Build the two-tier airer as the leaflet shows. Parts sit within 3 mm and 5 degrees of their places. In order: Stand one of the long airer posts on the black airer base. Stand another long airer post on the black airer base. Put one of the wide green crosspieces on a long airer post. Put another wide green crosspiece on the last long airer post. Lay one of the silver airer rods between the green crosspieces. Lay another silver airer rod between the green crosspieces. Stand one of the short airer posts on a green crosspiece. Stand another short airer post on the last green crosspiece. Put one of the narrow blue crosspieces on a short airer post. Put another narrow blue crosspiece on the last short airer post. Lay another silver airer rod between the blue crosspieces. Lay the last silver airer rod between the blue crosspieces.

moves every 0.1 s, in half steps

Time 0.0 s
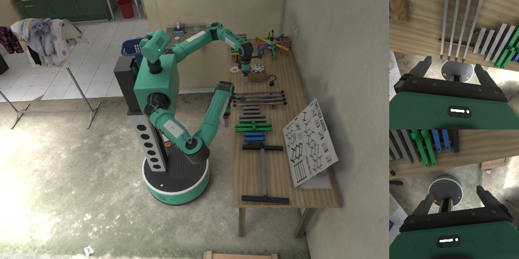C548 R512777507500600500495500400110e473734424 L549784600500600500494500400110e508740683

R497498501 L497498501
B500497499
B500490496
B500480493
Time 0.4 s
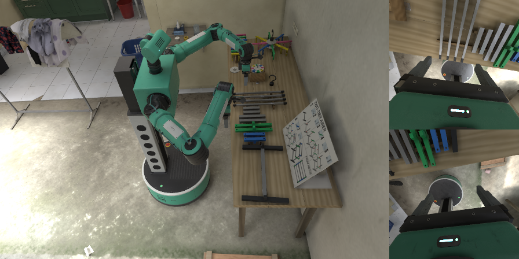C548 R511776504499600499494499400110e472734422 L549784597500600500494500400110e508740681

B500471489
B500462485
B500453482
B500446480
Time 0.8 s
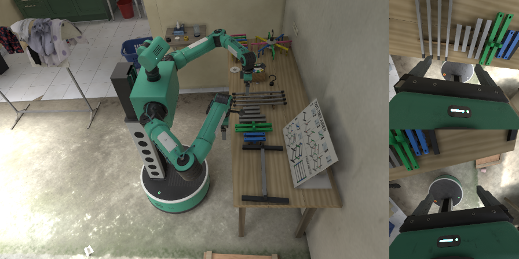C548 R507777481499600499489499401110e464734403 L549784572500600500489500401110e512740660

B500441478
B500437475
B499433474
B499432474
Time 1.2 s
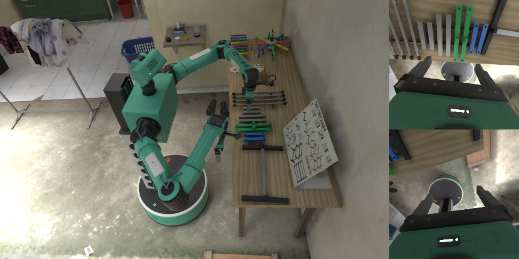C548 R498777445499600500482499402110e450734372 L547784532500600500481500402110e516740625

B499432474
B500434474
B500436476
B500441477
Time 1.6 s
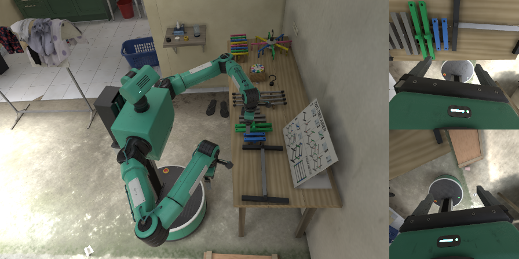C548 R486777409499600500475500403110e433734340 L542784493500600500474500403110e518740587

B500447479
B500454482
B500461485
B500470489
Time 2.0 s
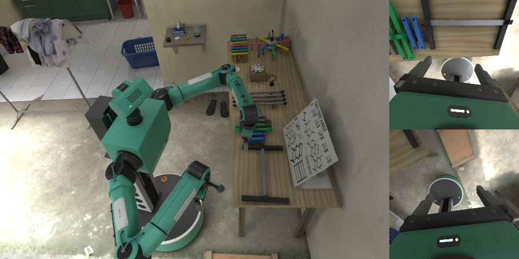C548 R476777386499600500470500405110e419734318 L536784466500600500469500405110e518740560

B500480492
B500490496
hold
hold
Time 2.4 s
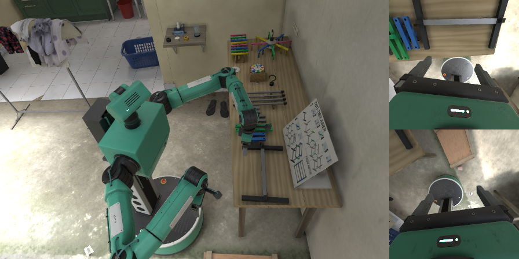C548 R474777382499600500469500405110e415734312 L535784462500600500468500405110e517740553

hold
hold
L497498501500500500460
R492498491 L502502513501498503460
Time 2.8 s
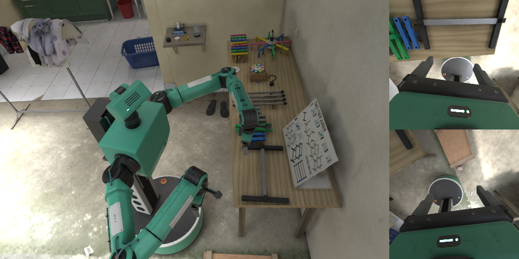C548 R474777382499600500469500405110e415734312 L535784462500600500468500405091e517740553

R483498481 L505508528501498505460
R468498460 L510516547501496510460
R453498441 L513522565503494515464
R444498426 L517526582504492521500
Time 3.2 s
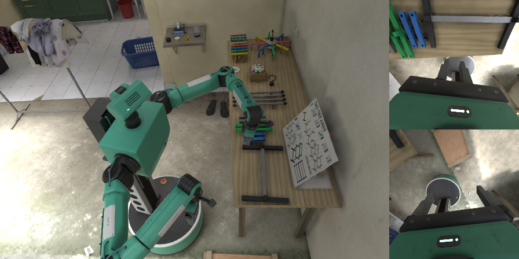C548 R467777371500600500469500405110e403737309 L538788473490600502472499404027e515743560

R439498418 L519530592503492523500
R443498423 L521534595503492523500e479520548
R449498433 L523532596506492522500e480516542
R463498453 L523532596506492522500e483518534
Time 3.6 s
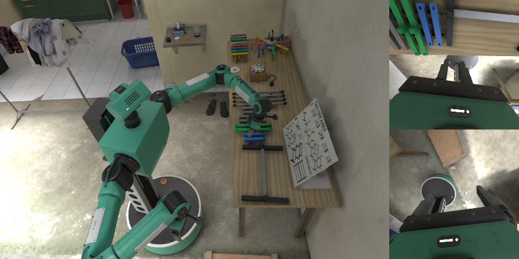C548 R456777357500600500469500405110e381742306 L543794491475597504477498403027e510748571

R477500473 L521532595505492524500e481516533
R491500488 L523532596505492524500
L524528595503492523500
Re504498500 L522530594503492523500e492504514
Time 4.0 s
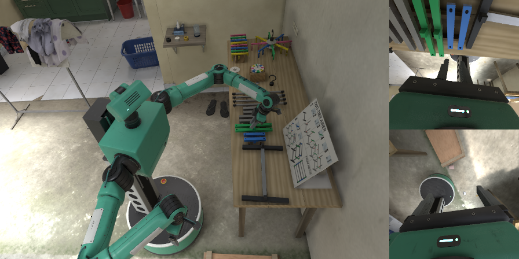C548 R453777353499600500469500405110e376744306 L549802514456590504485497401027e507751578

L521532595506492522500e497492505
Re503496499 L522528594506492522500e501492498
R497498501e503498499 L521528591506492522500e505494491
L519528583505492519500e509492484
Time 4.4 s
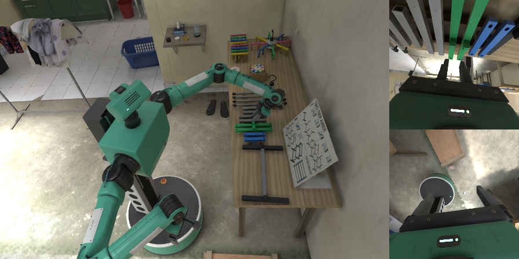C548 R453777353499600500469500405110e376743306 L554809535441581504491499400027e506750579

L516522572504494516500e512488479
L512514551503496511500e512490479
L507508532e507496488
L503504515
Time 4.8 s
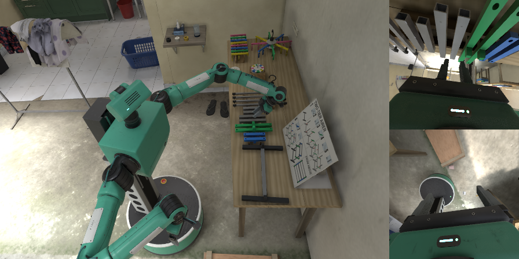C548 R453777353499600500469500405110e376743306 L557812544436576504494500400027e508748576

hold
hold
hold
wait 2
R497496501 L496496500
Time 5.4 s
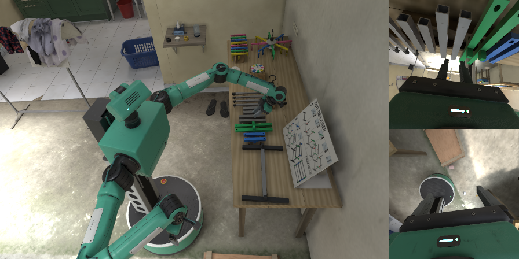C548 R453777353499600500469500405110e376743306 L557813545436577504494500400027e508748576

hold
R497498501
hold
hold
L500508500
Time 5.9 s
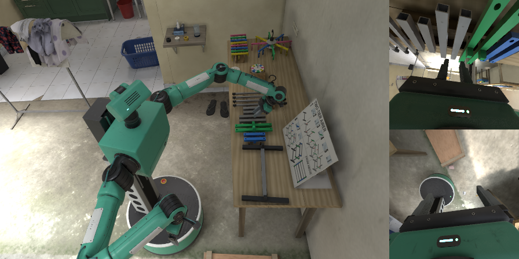C548 R453776353499600500469500405110e376743306 L557812545436577504494500400027e507748576

L503522499
L505538499
L504546498
L503544499
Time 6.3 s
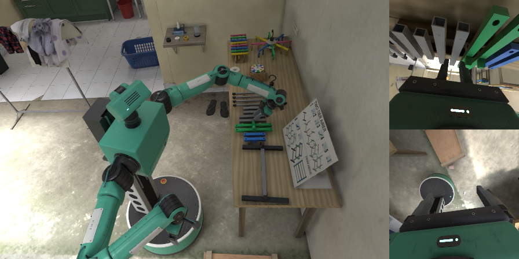C548 R453776353499600500469500405110e376743306 L558820544436576504494500400027e509752574

L500534500
L497524501
L497516501
L497510501
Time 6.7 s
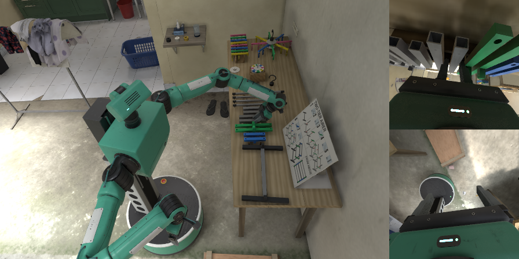C548 R453776353499600500469500405110e376743306 L558826544436576504494500400027e510755572

L497506501
hold
hold
L498498499500500500473
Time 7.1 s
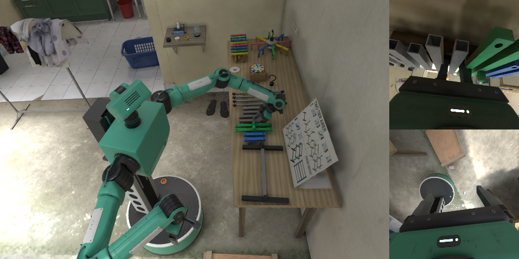C548 R453776353499600500469500405110e376743306 L558827544436577504494500400027e510755572

hold
hold
hold
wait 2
L497486501
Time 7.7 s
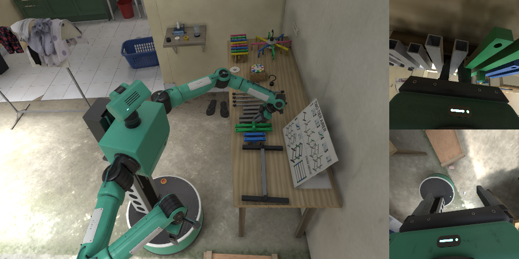C548 R453776353499600500469500405110e376743306 L558827544436576504494500400019e510755572

L497472501e500484500
L492452502500500496500e490472517
L483436502500500493500e479464532
L473438498497500485500
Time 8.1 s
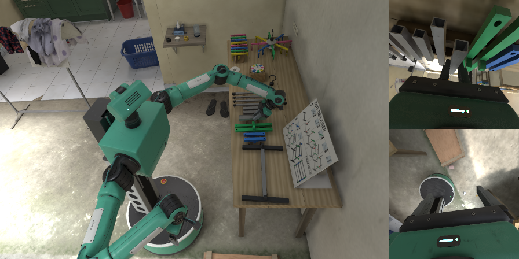C548 R453776353499600500469500405110e376743306 L557820544437578504494501400019e507750577

L468448488498500480500
R497498501 L468458463497502473500
L475468439496502467500
L481474417497500466500
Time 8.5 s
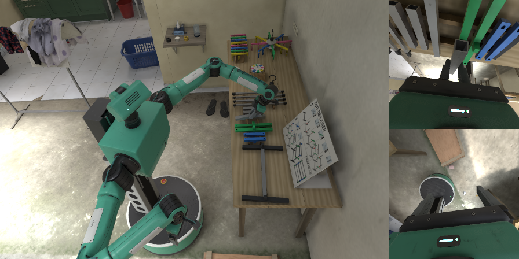C548 R453776353499600500469500405110e376744306 L551809537455589503493500400019e499744588

L488480405498500464500e497482501
L493486397496502463500e511482485
L497490394495502465500e519486476
L498492392495500465500e523486469
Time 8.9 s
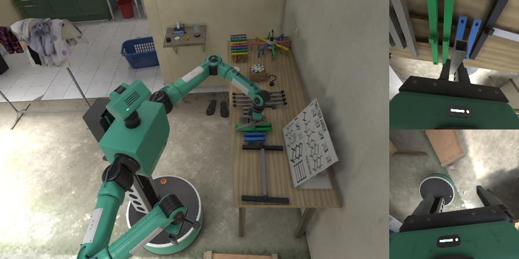C548 R453776353499600500469500405110e376743306 L549806515481598501492499400019e500741586

L498490392497500466500e527486462
L497490394497502466500e530488457
L499488393497502466500e533484447
L499488393497502466500e535482439
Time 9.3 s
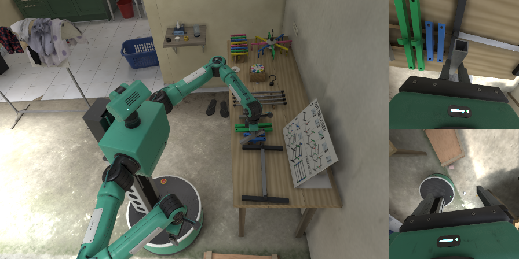C548 R453776353499600500469500405110e376743306 L549805491507600498491499400019e506737577

L499488393495502465500e536482431
L498488392495502465500
L497488394497500466500
L498486395497500466500
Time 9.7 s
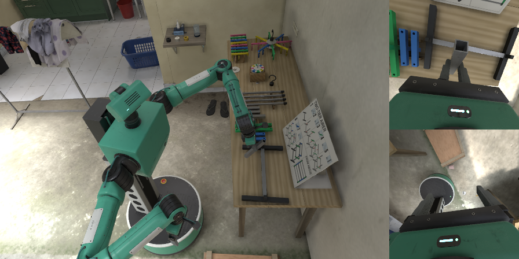C548 R453776353499600500469500405110e376743306 L548802468533594496489499401019e513734561

L498486395497502466500e529486406
L497486394495502465500e525486397
L497484394496502463500e521490392
L497484397498502464500e516496389
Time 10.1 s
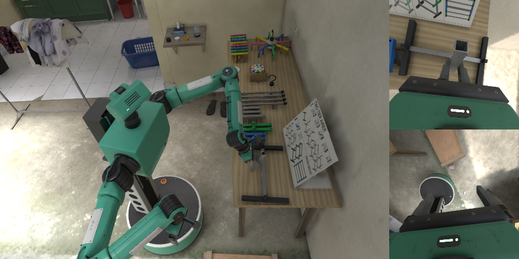C548 R453776353499600500469500405110e376743306 L548800444556582493488499401019e519731539

L496484399497502466500e509496389
L497484406497502468500e503500395
L496486419497500473500e499504407
L496490442497500482500e497504433
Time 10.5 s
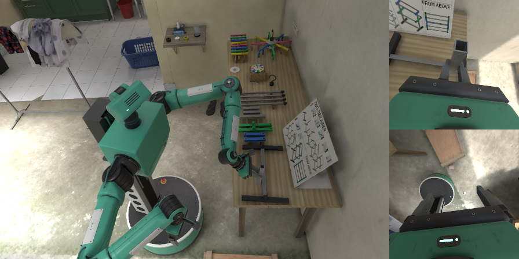C548 R453777353499600500469500405110e376743306 L547797423573567491487500401019e519730516

L497492466
L497496485
hold
hold
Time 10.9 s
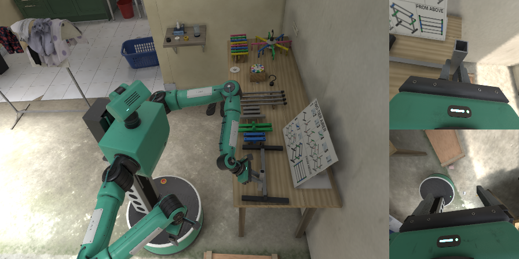C548 R453777353499600500469500405110e376743306 L547796418576565490487500401019e519731511

hold
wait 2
L499498506
hold
hold
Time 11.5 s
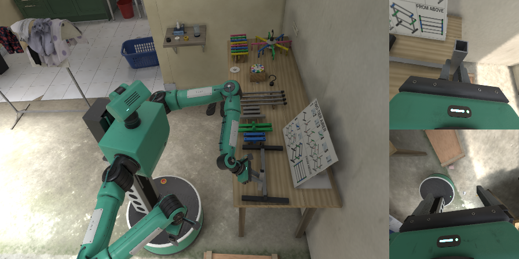C548 R453777353499600500469500405110e376743306 L547796418575565490487500401019e519731511

hold
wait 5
L505498496
L512500486
L524504475
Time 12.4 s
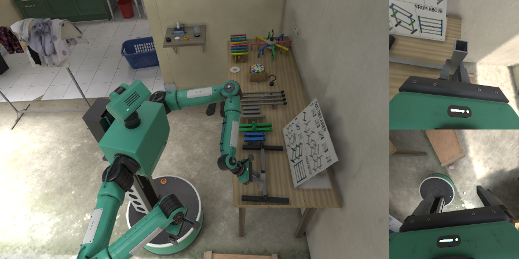C548 R453776353499600500469500405110e376743306 L548796417575565490487500401019e519731510

L532506465
L526506471
L514506483e497506477
L506508494
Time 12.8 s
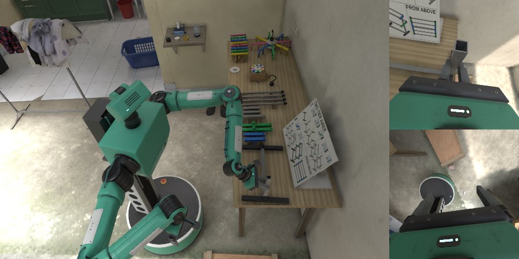C548 R453777353499600500469500405110e376743306 L553798410575565490487500401019e519734505

L500508500
L498510503
L498510503
L498508503
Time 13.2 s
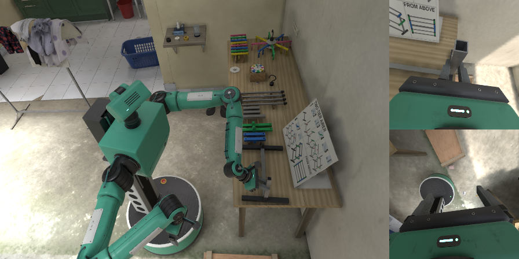C548 R453776353499600500469500405110e376743306 L554801410576565490487500401019e519735504

L497506501
hold
hold
L499502502
hold
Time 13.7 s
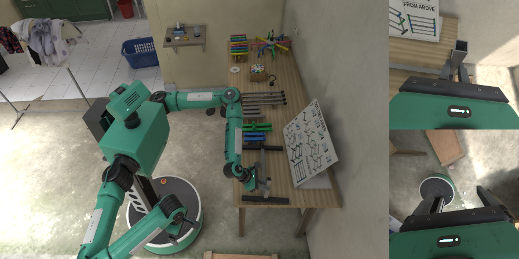C548 R453777353499600500469500405110e376743306 L554802410576564490487500401019e519736504

L499504502
L499512502
L499520502
L499530502
L501536503
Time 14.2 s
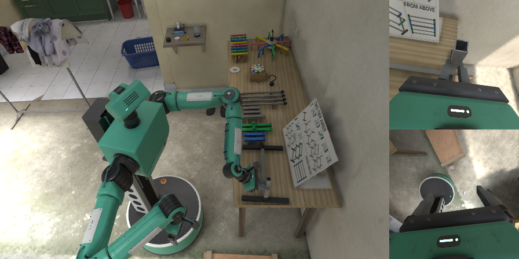C548 R452776353499600500469500405110e376743306 L554802410577563490487500401020e519736504

L501538503
L501534503500500504518
L502508504500500500500
hold
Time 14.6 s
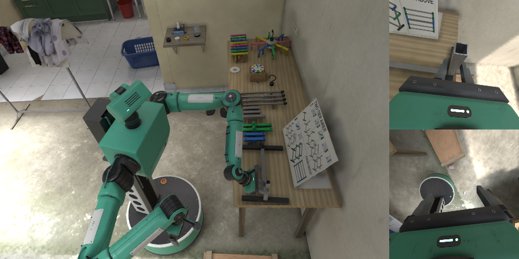C548 R453777353499600500469500405110e377743306 L554807410576565490487500401038e519739503

hold
hold
hold
hold
